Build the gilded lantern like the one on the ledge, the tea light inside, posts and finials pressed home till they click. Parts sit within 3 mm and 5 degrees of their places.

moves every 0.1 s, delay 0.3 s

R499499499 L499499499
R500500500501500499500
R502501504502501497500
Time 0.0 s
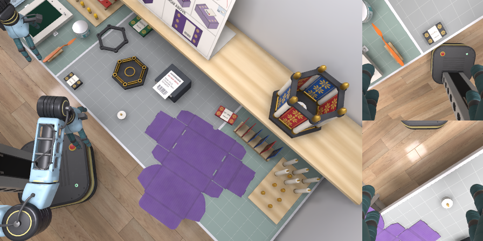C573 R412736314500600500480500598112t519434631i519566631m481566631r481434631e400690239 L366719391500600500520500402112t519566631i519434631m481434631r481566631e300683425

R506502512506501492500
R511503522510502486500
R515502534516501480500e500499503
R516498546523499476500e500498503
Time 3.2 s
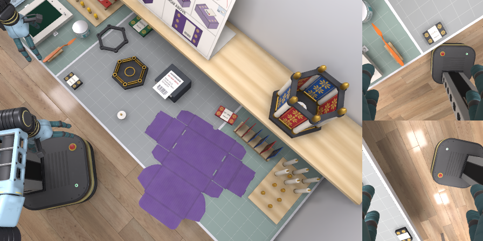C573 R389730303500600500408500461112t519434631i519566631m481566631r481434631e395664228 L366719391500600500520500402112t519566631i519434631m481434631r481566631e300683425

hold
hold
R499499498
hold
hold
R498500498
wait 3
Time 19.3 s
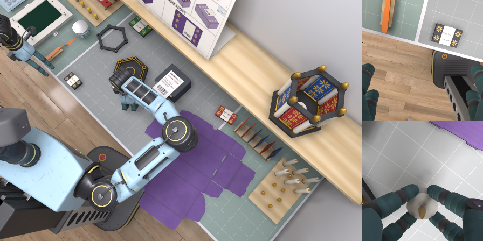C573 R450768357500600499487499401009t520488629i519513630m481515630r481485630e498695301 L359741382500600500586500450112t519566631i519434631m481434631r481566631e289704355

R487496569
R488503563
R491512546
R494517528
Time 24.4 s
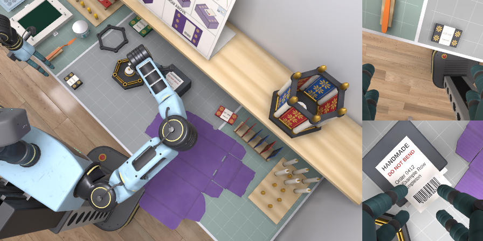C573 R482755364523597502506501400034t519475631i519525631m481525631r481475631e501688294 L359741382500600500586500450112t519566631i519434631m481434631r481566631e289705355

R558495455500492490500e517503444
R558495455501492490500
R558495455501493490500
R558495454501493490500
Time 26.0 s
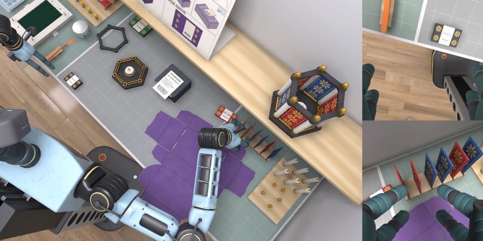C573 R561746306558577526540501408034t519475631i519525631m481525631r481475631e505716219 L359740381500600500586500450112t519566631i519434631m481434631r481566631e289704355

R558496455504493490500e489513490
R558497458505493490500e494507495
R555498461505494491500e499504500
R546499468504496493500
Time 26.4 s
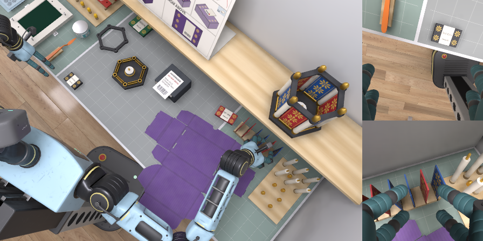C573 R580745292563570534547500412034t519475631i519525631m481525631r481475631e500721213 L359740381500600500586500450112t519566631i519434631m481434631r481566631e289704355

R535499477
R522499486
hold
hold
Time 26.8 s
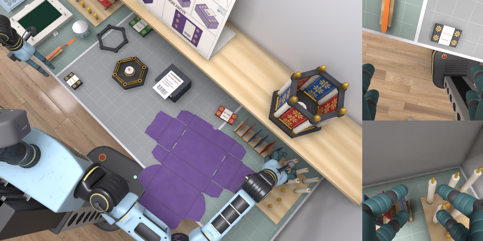C573 R598744280566563542553501415034t519475631i519525631m481525631r481475631e500722214 L359740381500600500586500450112t519566631i519434631m481434631r481566631e289704355

hold
hold
hold
hold
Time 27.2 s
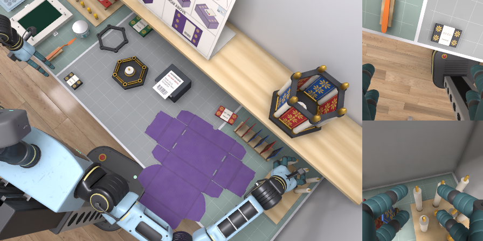C573 R602744278566562542554500416034t519475631i519525631m481525631r481475631e501721215 L359740381500600500586500450112t519566631i519434631m481434631r481566631e289704355

hold
R497499501
hold
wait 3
R500505499t500505500i500495500m500494500r500505500
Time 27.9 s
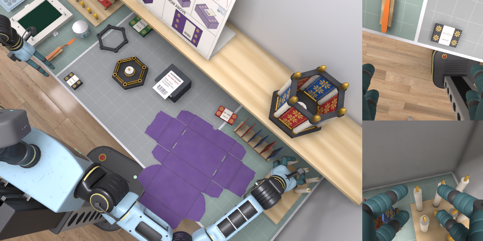C573 R601744278567562542553500415034t519475631i519525631m481525631r481475631e501721214 L359740381500600500586500450112t519566631i519434631m481434631r481566631e289704355

R501511499
R501514499t500505500i500495500m500494500
R501514499t500505500i500495500m500494500r500505500
R500511499t500504500i500495500r500505500
R500508499t500501500i500499500m500498500r500501500
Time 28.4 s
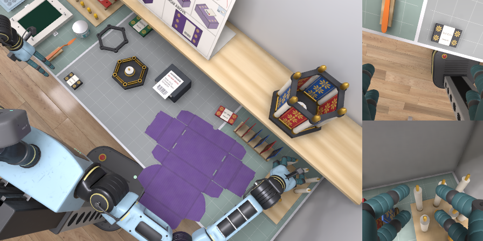C573 R602747278567562542553500415027t519479631i519522631m481521631r481478631e501721214 L359740381500600500586500450112t519566631i519434631m481434631r481566631e289704355

Rt500504499i500493498m500493498r500506499
Rt500501500i500499500m500499500r500501500
Rt500504499i500494498m500494498r500505498
Rt500499500i500501500m500502500r500500501
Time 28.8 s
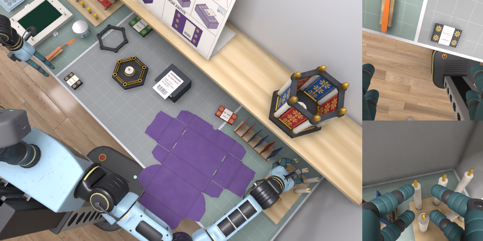C573 R602750278567561542553500415019t519483631i519518631m481517631r481482631e501721214 L359740381500600500586500450112t519566631i519434631m481434631r481566631e289704355

Rt500499500
Ri500502501m500503501r500499501
R499500500t500504501i500497501m500497501r500504500
Ri500497501r500505500
R499501499i500496500m500495500r500505500
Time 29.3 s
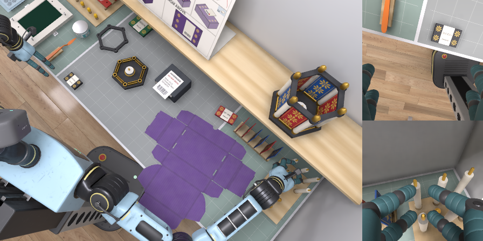C573 R602751278567562542553500415014t519484631i519515630m481514630r481485631e501721214 L359740381500600500586500450112t519566631i519434631m481434631r481566631e289704355

Rt500506500i500495500m500494500r500505500
Rt500506500i500495500m500494500r500505500
Rt500506500i500495500m500495500r500505500
Rt500505500i500495500m500499500r500501500
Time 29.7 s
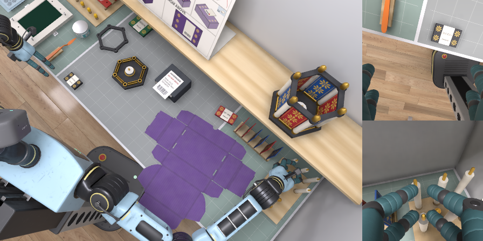C573 R602751278567562542553500415008t519488632i519512631m481511631r481489631e501721214 L359740381500600500586500450112t519566631i519434631m481434631r481566631e289704355

Rt500502499i500499499m500496498r500503498
R499498500t500504497i500494497m500491496r500509496
R499494500r500509496
R499488500t500503498i500496498m500493497r500507497
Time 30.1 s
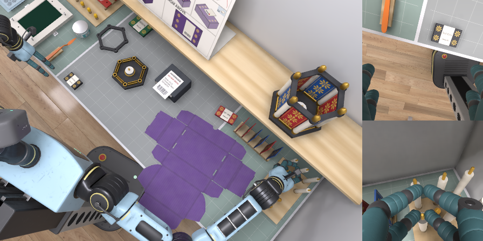C573 R602751278567562542553500415000t519494632i519508631m481510632r481490632e501721214 L359740381500600500586500450112t519566631i519434631m481434631r481566631e289704355

R499481500t500502499
R498480500
Rr500506498
R499492499
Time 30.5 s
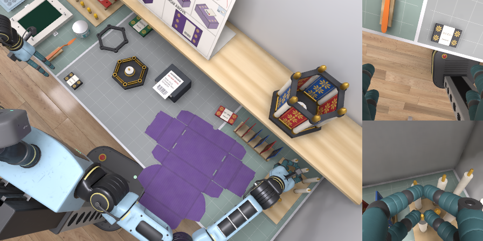C573 R602748278567562542553500415000t519495630i519508630m481509632r481491631e501721215 L359740381500600500586500450112t519566631i519434631m481434631r481566631e289704355

R499497499
hold
hold
R488495502500499500500e495507496
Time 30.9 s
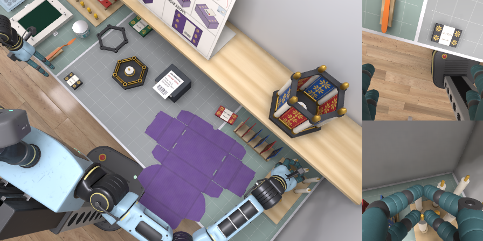C573 R602745278567562542553500415000t519495630i519507630m481508631r481490632e501720215 L359740381500600500586500450112t519566631i519434631m481434631r481566631e289704355

R475492505500498500500e490511491
R459487511500496500500e484515486
R447484517500493500500e482516485
R441482524500491500500e483514487
R439483530500489500500e486509489
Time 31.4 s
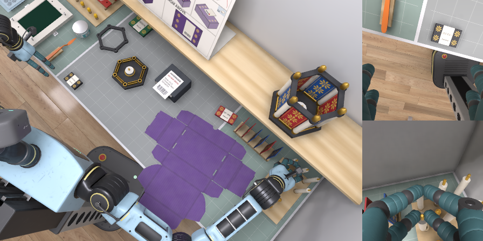C573 R598744279566562543554500416000t519495630i519507630m481508631r481490632e498723212 L359740381500600500586500450112t519566631i519434631m481434631r481566631e289704355

R440485536500489500500e491507494
R441487540500488500500e496502497
R442488542500488501500e501499501
R442489544500488501500e505497504
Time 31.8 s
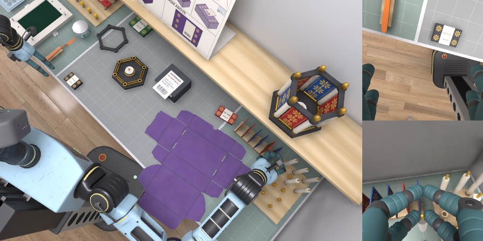C573 R579738287562561549562500422000t519495630i519507630m481508631r481490632e493727208 L359740381500600500586500450112t519566631i519434631m481434631r481566631e289704355

R443489545500488501500t500502499
R444490545500488501500
R444490546500488501500
R444490546500488501500e518485515
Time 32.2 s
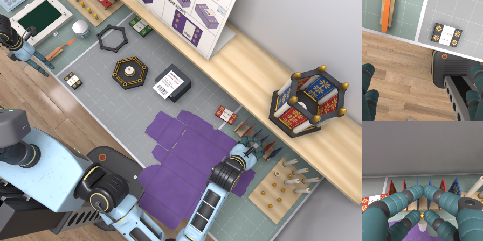C573 R563735300557561555570499429000t519495630i519507630m481508631r481490632e493727208 L359740381500600500586500450112t519566631i519434631m481434631r481566631e289704355

R444490546500488501500e520483518
R445489546500489500500i500497498e523480524
R445490545500489500500t500502499
R444490545501489500500i500497499
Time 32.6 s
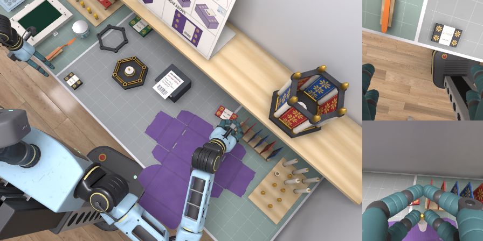C573 R543731317548562562580500439000t519494630i519507630m481508631r481490632e500721213 L359740381500600500586500450112t519566631i519434631m481434631r481566631e289704355

R444490545501489501500
R444490545501489501500i500497499
R444491544500489501500
R443492544500489500500e516461547
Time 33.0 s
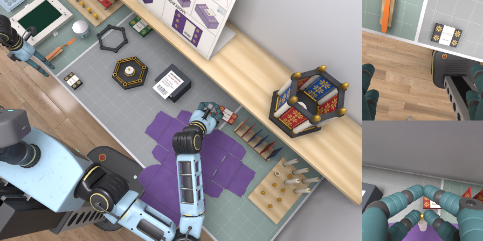C573 R527728330541562567585499448000t519494630i519508630m481508631r481490632e505715220 L359741381500600500586500450112t519566631i519434631m481434631r481566631e289704355

R443493544500490500500e512459552
R443494543500490500500e507459554
R442496543500490501500e502462557
R442497542501490501500e497466558
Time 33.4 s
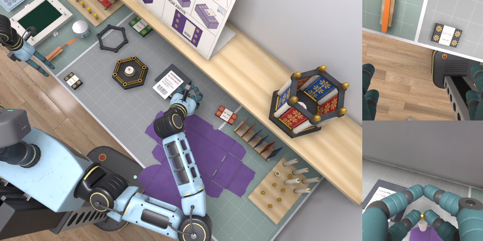C573 R507725347532562572591500460000t519494630i519508630m481508631r481490632e513700238 L359740381500600500586500450112t519566631i519434631m481434631r481566631e289704355

R442499543501490501500e493470560
R442500543501490500500e488474562
R443502543501490500500e484479562
R443505543501489500500e481484560
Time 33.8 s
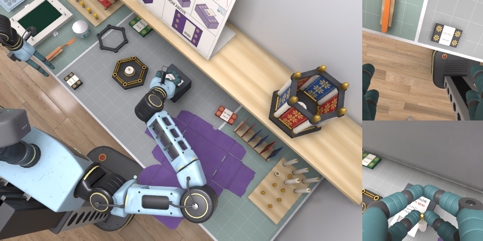C573 R490724360525562574595500468000t519494630i519508630m481508631r481490632e513690252 L359741381500600500586500450112t519566631i519434631m481434631r481566631e289704355

R444507543501489500500
R444510543500490501500
R445512543500490501500
R445514543501490501500e469503554
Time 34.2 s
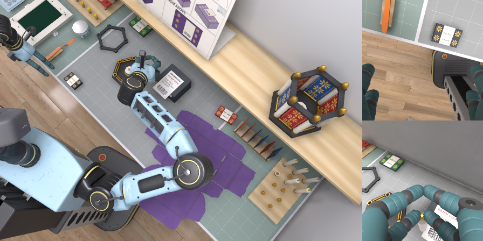C573 R469725376516562577598499480000t519494630i519508630m481508631r481490632e507681277 L359741382500600500586500450112t519566631i519434631m481434631r481566631e289704355

R446517543501490500500e467507551
R447520542501489500500e465511548
R451525539501489500500e467517544
R456528535501490501500e470521538
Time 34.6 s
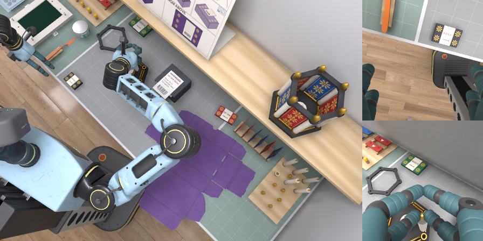C573 R451729391507562578600500491000t519494630i519508630m481508631r481490632e497681295 L359741382500600500586500450112t519566631i519434631m481434631r481566631e289704355

R468528526501493501500e476520529
R479525517
R490516508
R497509502501499500500
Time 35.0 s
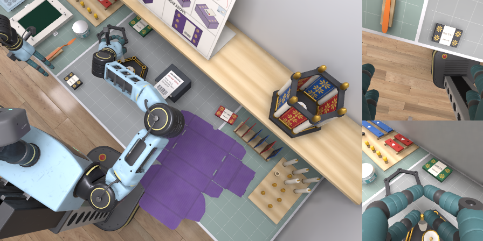C573 R435737404499563578600500502000t519494630i519508630m481508631r481490632e487687308 L358741382500600500586500450112t519566631i519434631m481434631r481566631e289704355

hold
hold
R501499499
hold
